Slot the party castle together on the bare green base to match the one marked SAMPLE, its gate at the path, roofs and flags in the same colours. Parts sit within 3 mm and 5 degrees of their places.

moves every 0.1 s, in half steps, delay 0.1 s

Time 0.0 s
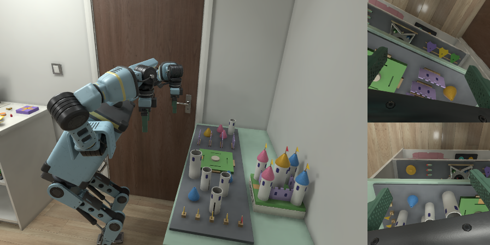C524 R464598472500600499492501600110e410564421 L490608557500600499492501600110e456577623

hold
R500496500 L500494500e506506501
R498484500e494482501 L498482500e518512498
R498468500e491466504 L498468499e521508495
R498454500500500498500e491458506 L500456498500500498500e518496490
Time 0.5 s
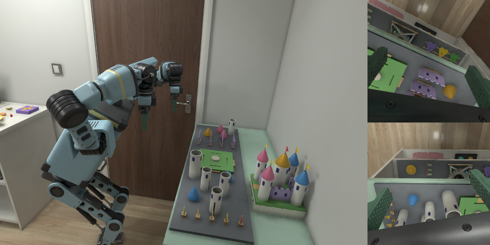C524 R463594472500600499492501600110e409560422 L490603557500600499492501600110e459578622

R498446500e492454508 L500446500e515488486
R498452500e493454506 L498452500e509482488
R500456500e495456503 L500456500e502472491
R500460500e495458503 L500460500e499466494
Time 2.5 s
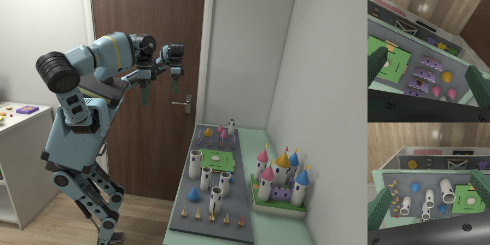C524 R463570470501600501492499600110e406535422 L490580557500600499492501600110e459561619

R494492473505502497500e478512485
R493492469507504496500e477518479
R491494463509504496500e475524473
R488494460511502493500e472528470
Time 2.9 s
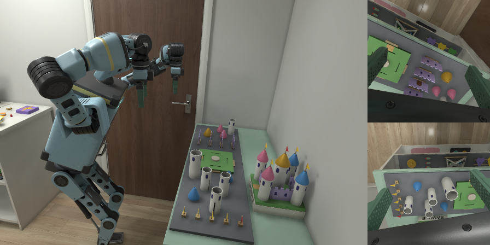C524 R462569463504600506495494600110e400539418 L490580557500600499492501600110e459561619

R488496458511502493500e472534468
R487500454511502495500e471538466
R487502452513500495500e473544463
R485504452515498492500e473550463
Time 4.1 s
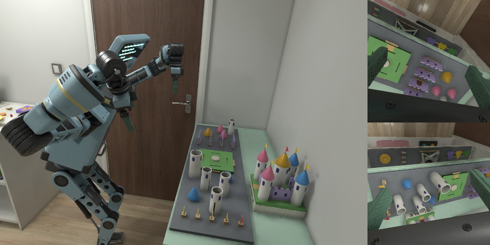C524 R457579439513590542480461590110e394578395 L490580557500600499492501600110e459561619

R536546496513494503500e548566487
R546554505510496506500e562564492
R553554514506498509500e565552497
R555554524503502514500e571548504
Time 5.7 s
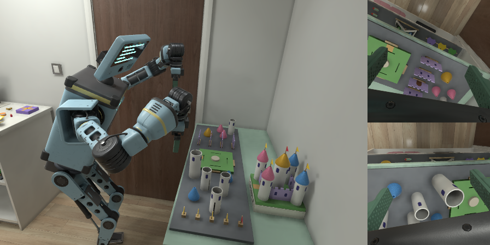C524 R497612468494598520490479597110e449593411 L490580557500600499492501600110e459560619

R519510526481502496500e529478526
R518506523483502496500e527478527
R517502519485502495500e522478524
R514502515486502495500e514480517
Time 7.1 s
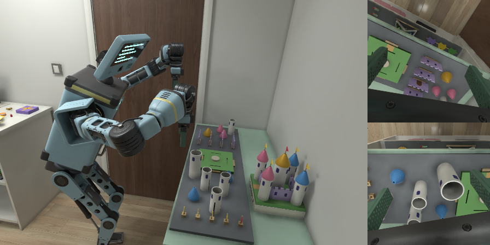C524 R503614476499600500492500600110e457585419 L490580557500600499492501600110e459560619

L518524541e486496538
L528534567e478490555
L532540585e469488567
L535546595e469494567
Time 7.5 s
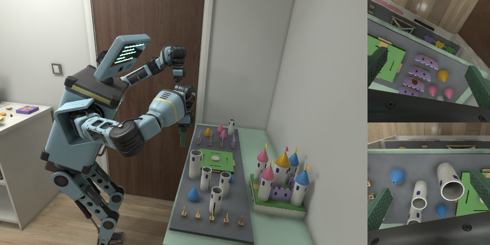C524 R503614475499600500492500600110e457585419 L494585566500600500492500600110e456560627

L537548596e478516563
L539548598e487532557
L539550596e489534550
L539548596
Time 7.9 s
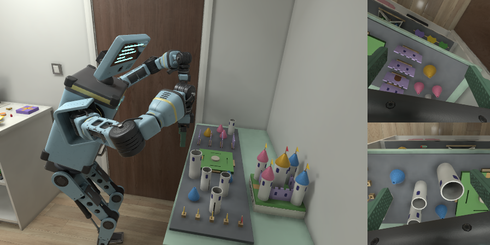C524 R502615476499600500492500600110e457585419 L502595587500600499492501600110e451562641

L537546594502502500500
L533544587
L530538577
L525532562
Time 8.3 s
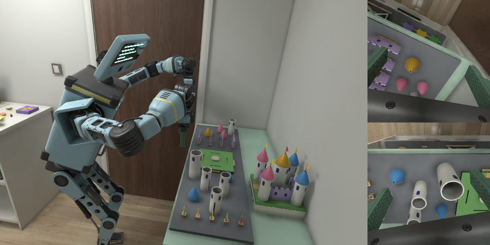C524 R503614476499600500492500600110e457585419 L511607610500600499493501600110e448572651

L519524547
L514518534
L507510523
L503504512
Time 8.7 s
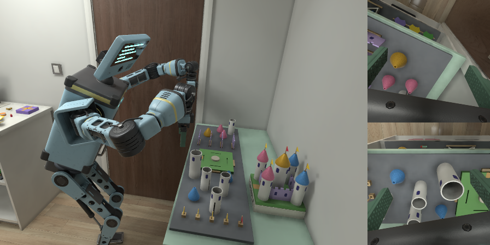C524 R503614476499600500492500600110e457585419 L515612620500600500493500600110e448574653

hold
hold
B501499500
B508496498
B520491496
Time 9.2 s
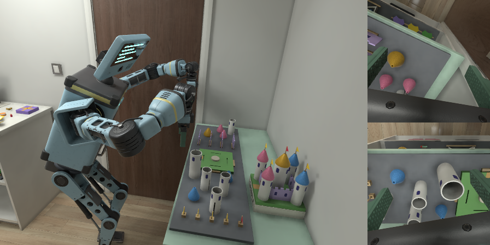C524 R503614475500600499492500600110e458585418 L516612620500600500493500600110e449574653

B532486494
B542481493
L508504498 B550477491
B554475490
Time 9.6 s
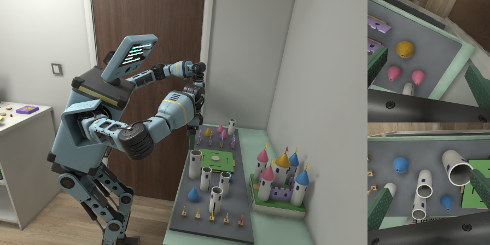C524 R514614469500600499493501600110e468585413 L530612614501600500495500600110e463574648

B554475490
B552476491
B548478491
B541482492
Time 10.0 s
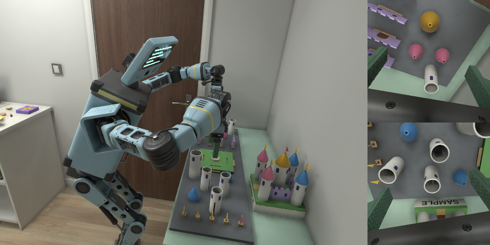C524 R538615455499600500497500600110e489585401 L557612599500600500498500600110e491574636

B531486494
B519491497
B507497499
hold
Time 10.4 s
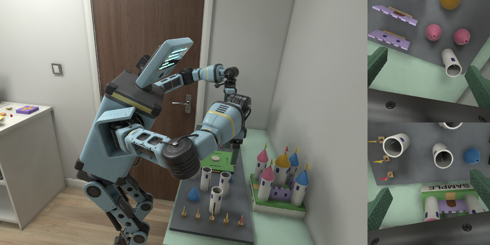C524 R552615446499600500498500600110e502585394 L574612590500600500499500600110e508574628

hold
hold
L503502497
hold
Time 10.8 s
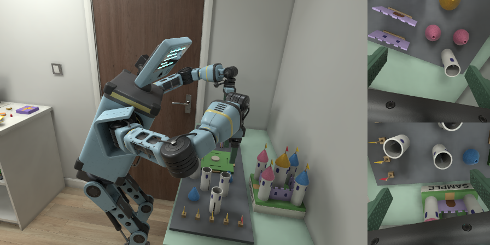C524 R550614447499600500498500600110e501585394 L573612591500600500499500600110e507574628

hold
hold
hold
hold
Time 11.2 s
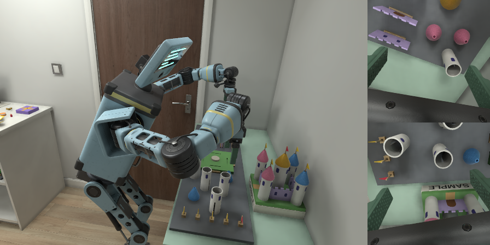C524 R551614447499600500498500600110e501585394 L573612591500600500499500600110e508574628

E502501
E518506
E544513
E567520
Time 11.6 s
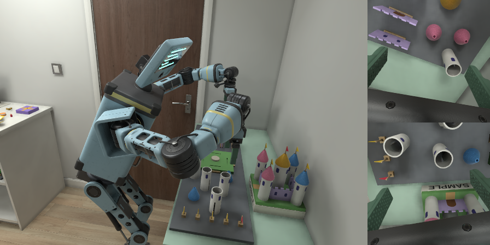C524 R551614447499600500498500600110e501585394 L573612591500600500499500600110e508574628

E571522
E552516
hold
hold
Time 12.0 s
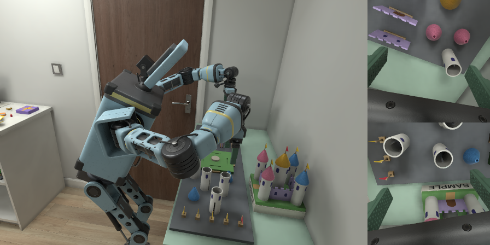C524 R551614447499600500498500600110e501585394 L573612591500600500499500600110e508574628

hold
hold
hold
hold
L502504494500490500494
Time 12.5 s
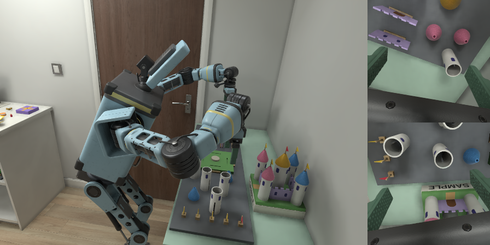C524 R551614447499600500498500600110e501585394 L573612591500600500499500600110e508574628

L506510486500478500482
L513518476500464500500
L517522471500452500486
L519526465500444500500
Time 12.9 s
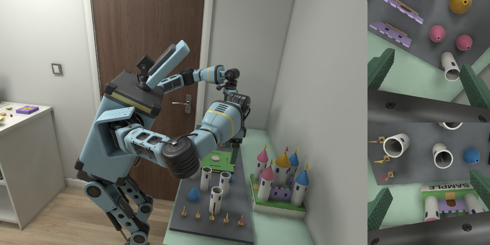C524 R551614447499600500498500600110e501585394 L575615587500600500478500598085e509575626

L519528465500442498485
L519528465500440498500
L519526463500440500485
L517526463500440500500e519504469
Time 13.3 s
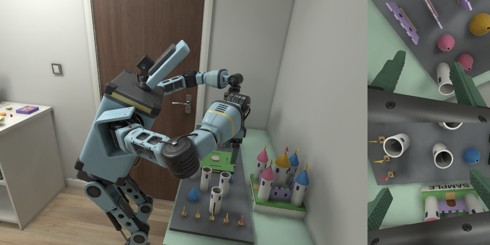C524 R551614447499600500498500600110e501585394 L580621578500600500433500574050e515577618

L519528463498440498485e517502471
L519528465498440498500
L519530465500442500490
L517540469500450500500
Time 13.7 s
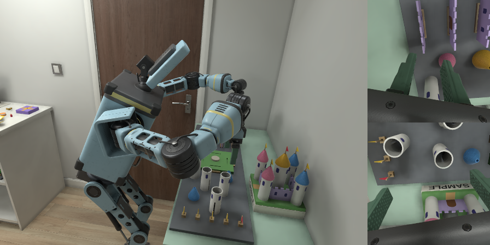C524 R551614447499600500498500600110e501585394 L584627571500600499409501542028e518578613

L513554474500460500500
L506556486500474498500
L502550492500488498500
L502538498
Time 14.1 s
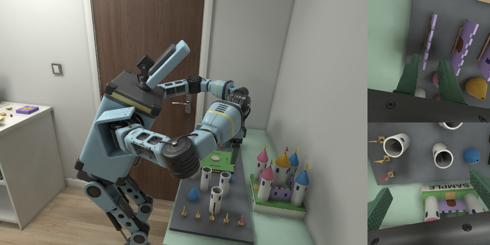C524 R551614447499600500498500600110e501585394 L586638566501600500401501517026e521583608

L500526500
L500512500
hold
hold
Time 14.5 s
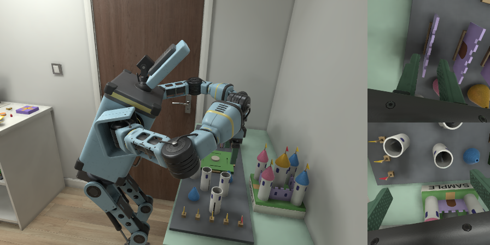C524 R551614447499600500498500600110e501585394 L586643566501600500401501516026e521586608

L500514500
L498530500500498500500
L498544500
L500550500
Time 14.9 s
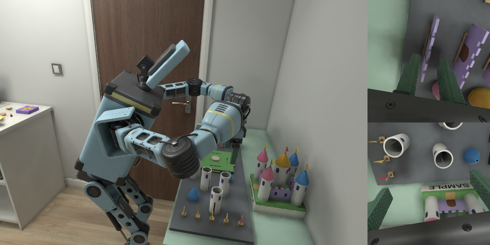C524 R551614447499600500498500600110e501585394 L586647566501600500401501515026e521587608

L498548500
L498540498
L500528500
L500518500
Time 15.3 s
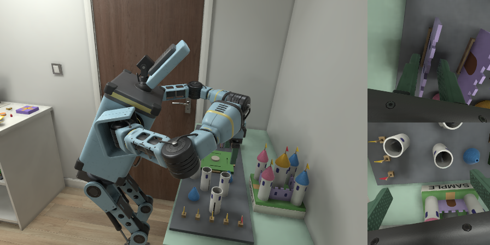C524 R551614447499600500498500600110e501585394 L586658566501600500401501515026e522593609

L500510500
hold
hold
L500500500500500502474
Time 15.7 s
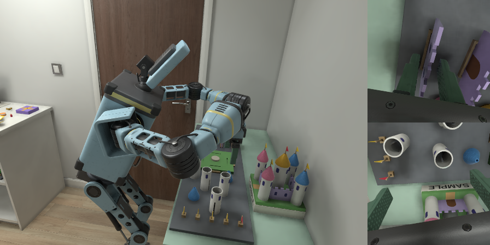C524 R551614447499600500498500600110e501585394 L586659566501600500401501515026e522594609

hold
hold
hold
L500496500
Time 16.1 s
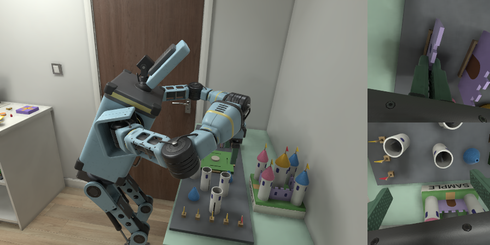C524 R551614447499600500498500600110e501585394 L586659566500600500401500515003e522594608

L500480500e496482502
L498464494
L489460468500500500500
L478466437
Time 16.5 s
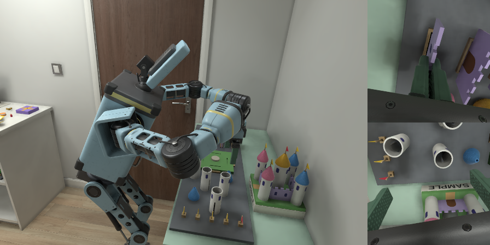C524 R551614447499600500498500600110e501585394 L585653563500600499401500515003e522590607

L469482415
L465498401
L463504399
L463504399
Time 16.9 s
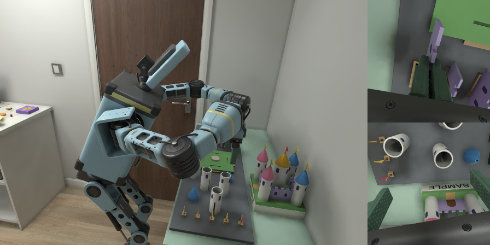C524 R551614447499600500498500600110e501585394 L577651542500600500401500515003e524588598

L467504409
L471504419e506494448
L478502435
L482502445
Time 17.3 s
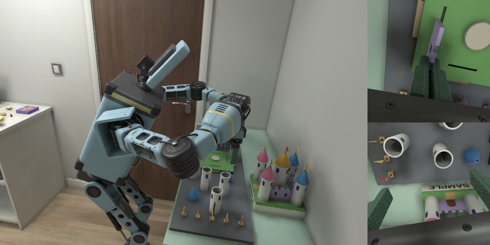C524 R551614447499600500498500600110e501585394 L571652526500600500401500515003e526588589

L485502461
L491500474
L496500488
hold
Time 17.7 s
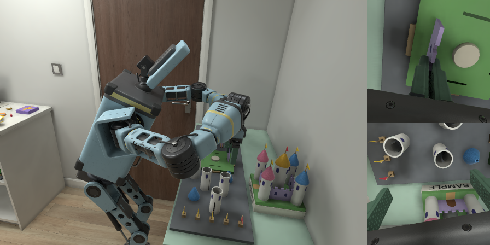C524 R551614447499600500498500600110e501585394 L569652518500600500401500515003e526588582

hold
hold
L500502500
L498506500500500498500
L496510502
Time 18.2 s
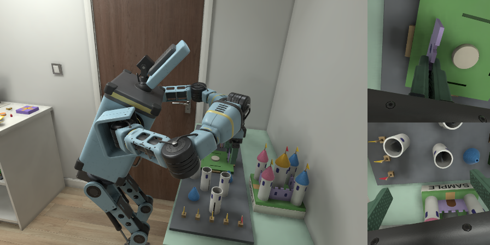C524 R551614447499600500498500600110e501585394 L568653518500600500401500515003e526588582

L498510502
L500510500
L500510500
L500510500
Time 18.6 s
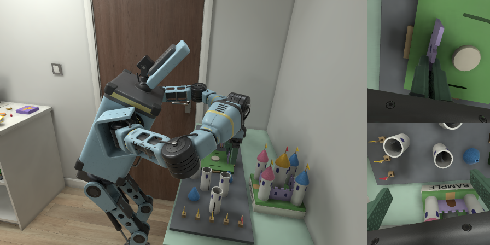C524 R551614447499600500498500600110e501585394 L568655518501600500401501515003e526589582

L500510500
L500510500
L500510500
L500508500
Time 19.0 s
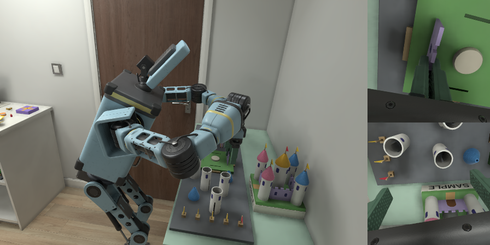C524 R551614447499600500498500600110e501585394 L568657518501600500401501515003e526590582

hold
L500502500
hold
hold
L500502500500500500516
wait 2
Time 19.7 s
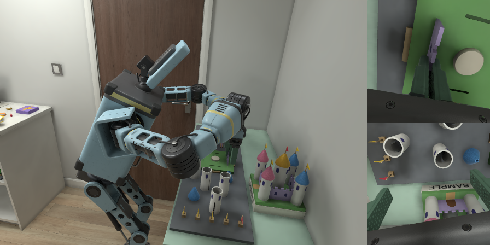C524 R551614447499600500498500600110e501585394 L568657518501600500401501515007e526591582

hold
L500492500
L500476500
L498458506
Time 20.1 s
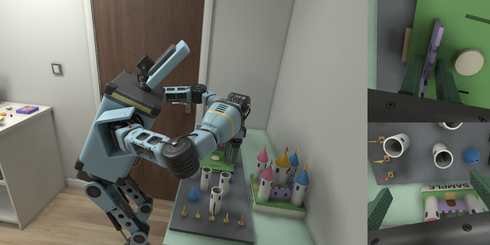C524 R551614447499600500498500600110e501585394 L568656518501600500401501515019e526589583

L493444522
L484446545
L475468575
L469488595500500502503
